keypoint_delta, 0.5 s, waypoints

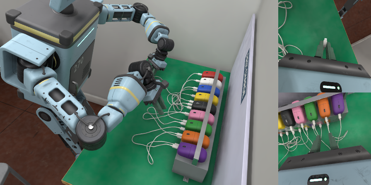R 118 695 659, 48 85 -21, -39 0 -92, 27. L 89 807 1034, -35 92 -19, -48 0 87, 11. Base. Camera 917, 2 67 74, 100 -3 0

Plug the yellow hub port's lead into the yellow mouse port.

R500501500500499500500499500 L534471464538500443543500478 B500500500
